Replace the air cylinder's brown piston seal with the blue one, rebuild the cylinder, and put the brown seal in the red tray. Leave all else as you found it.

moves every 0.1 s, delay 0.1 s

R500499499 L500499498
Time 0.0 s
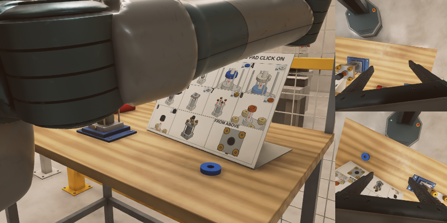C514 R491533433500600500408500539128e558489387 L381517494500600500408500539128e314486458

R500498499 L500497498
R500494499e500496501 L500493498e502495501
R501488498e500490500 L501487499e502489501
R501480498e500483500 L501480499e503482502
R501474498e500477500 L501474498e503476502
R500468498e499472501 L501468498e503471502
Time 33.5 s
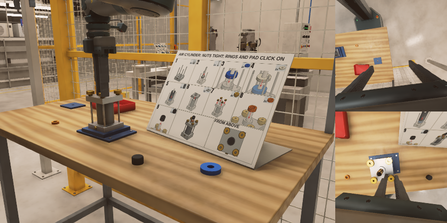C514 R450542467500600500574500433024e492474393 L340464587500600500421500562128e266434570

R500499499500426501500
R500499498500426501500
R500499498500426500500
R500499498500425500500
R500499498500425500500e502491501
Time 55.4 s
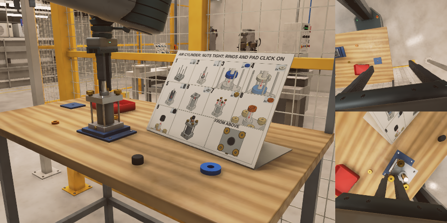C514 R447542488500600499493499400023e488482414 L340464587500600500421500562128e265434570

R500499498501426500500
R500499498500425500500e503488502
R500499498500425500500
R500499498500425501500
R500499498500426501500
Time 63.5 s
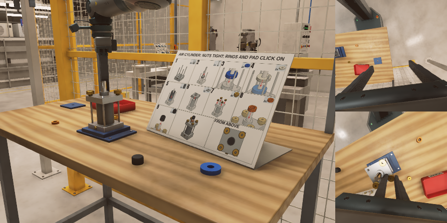C514 R447542488500600501454499589024e491469415 L340464587500600500421500562128e265434570

R501499499500425500500
R501499499500425500500
R500499499500426500500
R500499499500433500515
R500499499500470500506e500495503
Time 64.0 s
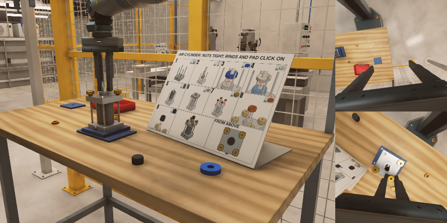C514 R447542488500600500400500509026e491466416 L340464587500600500421500562128e266434570

R500499499500513500500
R500499499500549500500
R500499499500566500500
R500499499500572499500
R500500499500574499500
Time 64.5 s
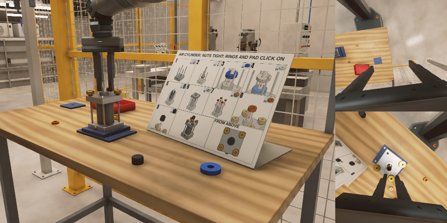C514 R447541488500600500406500535030e491467416 L340464587500600500421500562128e266434570

R499500498500574500500e498507502
R499499499500575500500
R499499498500574500500
R500499499500575500500
R500500499500574499500
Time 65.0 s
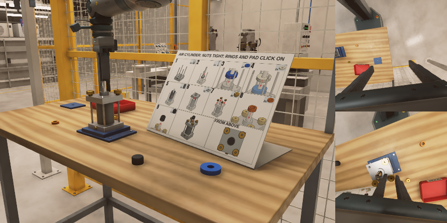C514 R447542488500600500479500598030e491470415 L340464587500600500421500562128e265434570

R500499499500575499500
R499500499500574500500e499507500
R500499499501574500500
R500499499501574500500
R500499499500575499500
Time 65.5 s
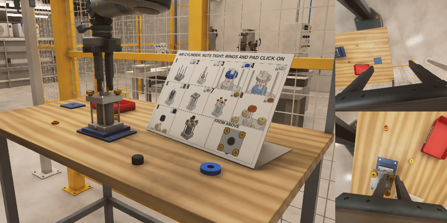C514 R447542488500600500571500571030e490473415 L340464587500600500421500562128e265434570

R499499498500575500500
R499500499500575500500
R500499499500574500500e498508500
R500500499500574499500
R500499499500574499500
